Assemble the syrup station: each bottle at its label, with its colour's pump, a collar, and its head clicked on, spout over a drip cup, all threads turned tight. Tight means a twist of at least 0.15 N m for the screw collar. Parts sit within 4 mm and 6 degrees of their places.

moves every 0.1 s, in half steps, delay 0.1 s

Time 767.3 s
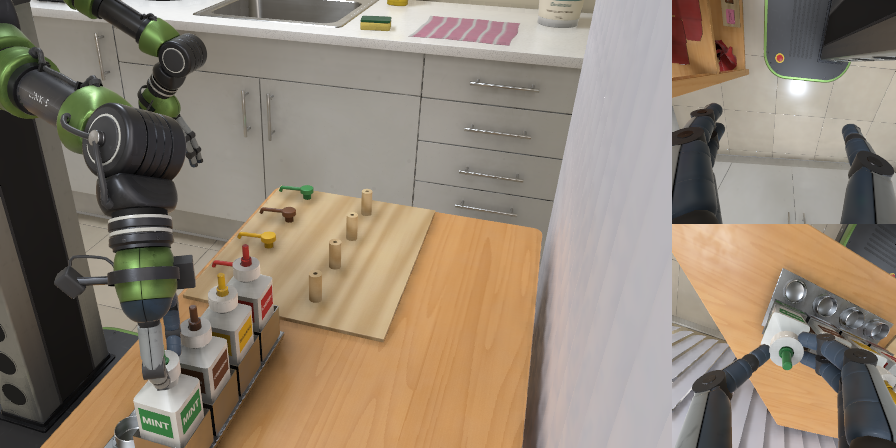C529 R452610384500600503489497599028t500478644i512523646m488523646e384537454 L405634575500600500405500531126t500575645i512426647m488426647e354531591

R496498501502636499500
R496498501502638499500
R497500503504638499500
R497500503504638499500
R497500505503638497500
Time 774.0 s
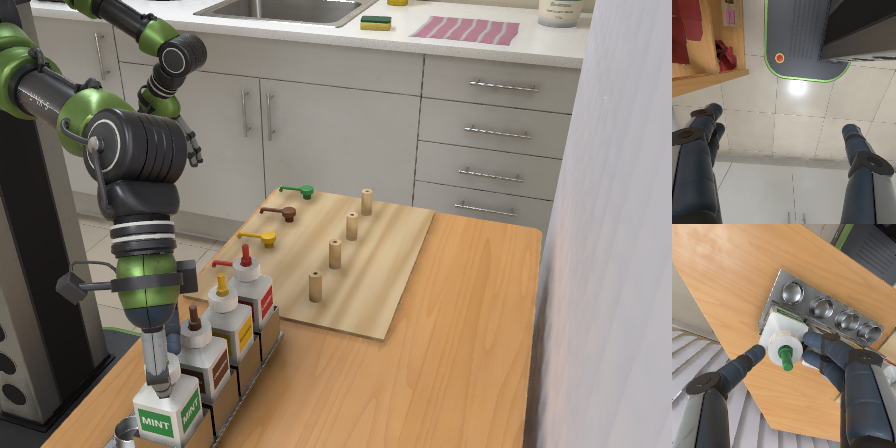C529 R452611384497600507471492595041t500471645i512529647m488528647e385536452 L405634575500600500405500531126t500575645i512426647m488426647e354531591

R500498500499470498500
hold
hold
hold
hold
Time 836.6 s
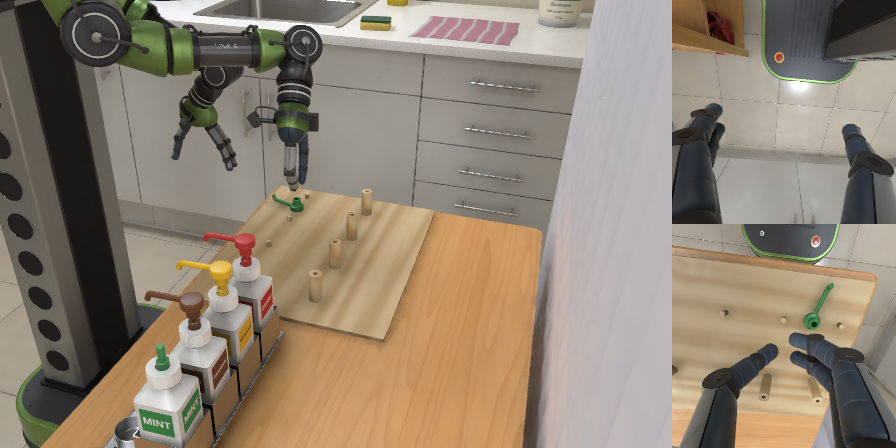C529 R479624525500600501511499599011t500485645i512514646m488514646e402552511 L419649602500600500405500531126t500575645i512426647m488426647e368546618

R494500495505502503500t500490500i500510500m500510500 L511500495501496498500t500491500i500509500m500509500
R490504486510504505500t500486500i500514500m500514500 L526500488500490494500t500488500i500512500m500512500
R480508475518508511500 L551498475501480489500t500489500i500511500m500511500
R473512464523512516500 L573496464502472485500t500489500i500511500m500511500
R467510458531514520500 L591494454503464480500t500489500i500511500m500511500
R464508456535516521500 L599490448503460480500t500489500i500511500m500511500
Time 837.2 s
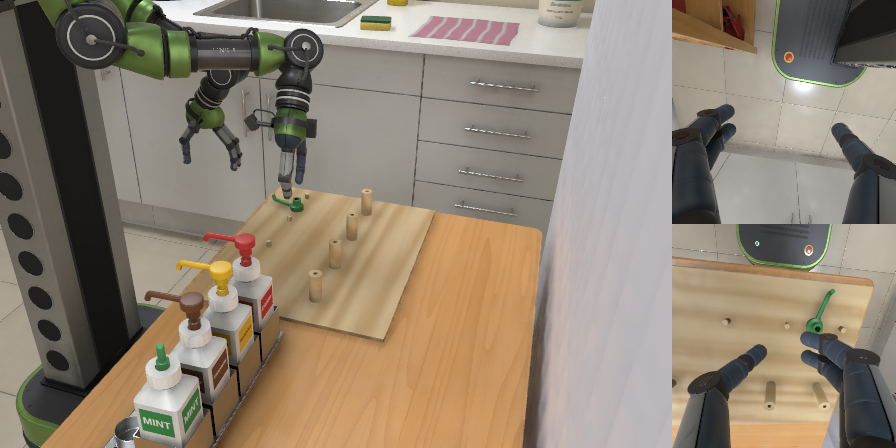C529 R477626522495599509515492599038t500472645i512527646m488527646e401553509 L426649599505600501403504523104t500561646i512440647m488440647e371548618

R460506457539516520500 L600486443501456481500t500489500i500511500m500511500
R461502461541516517500 L599484440499456482500t500489500i500511500m500511500
R463496465544516514500 L595480434497454484500t500489500i500511500m500511500
R465490467545516512500 L590476432496454487500t500489500i500511500m500511500
R466486468544516508500 L585472429495452489500t500489500i500512500m500512500
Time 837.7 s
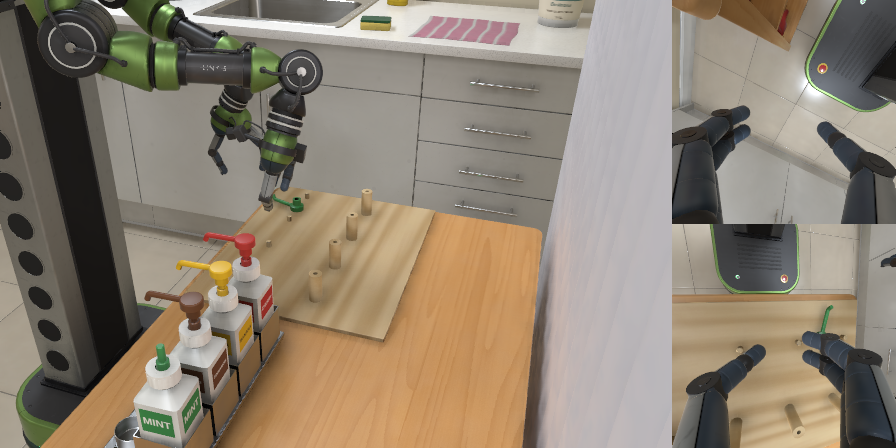C529 R469627515485592536528469591040t500471645i512528646m488528646e398554502 L447647588517598505402517494071t500545646i512457647m488457647e383552616

R470480469545514505500 L582468426493452492500t500488500i500512500m500512500
R471476471544514502500 L577464421493452496500t500488500i500512500m500512500
R473472472546514499500 L572460418491452498500t500494500i500504500m500504500
R475468472546514495500 L565458416490454501500t500491497i500507498m500507498
R477466471546514493500 L560454413488454503500t500496500i500504500m500504500
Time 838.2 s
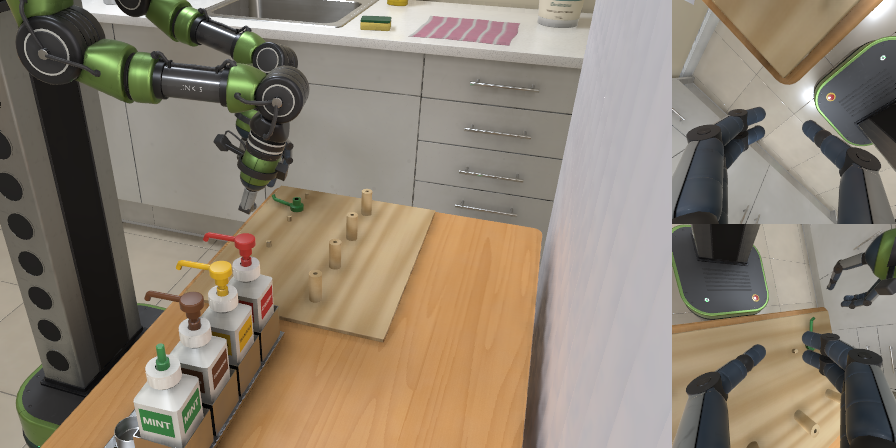C529 R464623510486577562537446576040t500471645i512528646m488528646e393555498 L462642574520598508409521464040t500529646i512472647m488472647e395556612

R479462471545514489500 L554450409489454505500t500492498i500506499m500506499
R481458470544514487500 L549446406488454508500t500483494i500513496m500513496
R480454468543514483500 L542442402487456512500t500498500i500502500m500502500
R480452468540514480500 L537440399486456515500t500492498i500507499m500507499
R482450466539514476500 L528440404486460517500t500509504i500495503m500495503
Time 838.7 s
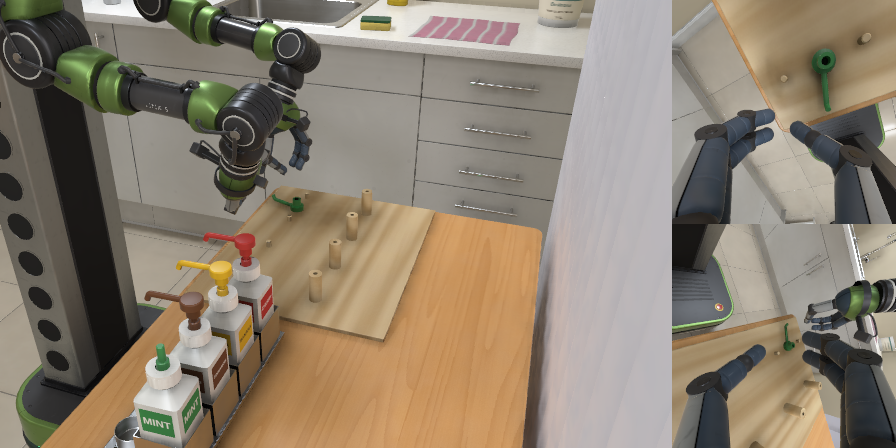C529 R460614504499552585539421548040t500471645i512528646m488528646e388556495 L475631554513599506427514433014t500514642i512483644m488483644e408557606

R482448466538514474500 L521446415486466517500
R481446464536514473500 L512468436489474514500
R480444462535514469500 L508496456492482509500i500498500m500498500
R478444461532516468500 L503534476
R476444461530516466500 L501562489
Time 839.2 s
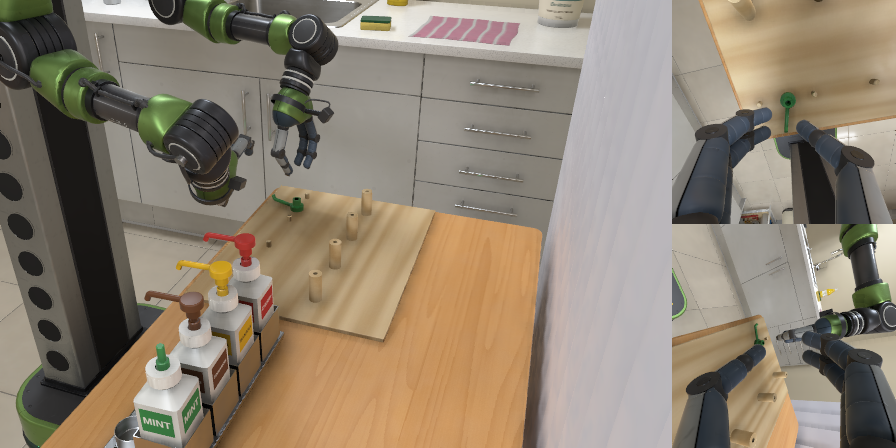C529 R457603496515527595526406522040t500471645i512528646m488528646e382556495 L479623538502600500443501418027t500523646i512478647m488478647e416556600

R476444461527516465500 L499570496
R477446463523514466500 L498560501
R481456470519512472500 L498538501
R485468477513508480500 L499518502
R490482488 L499506502500500500500
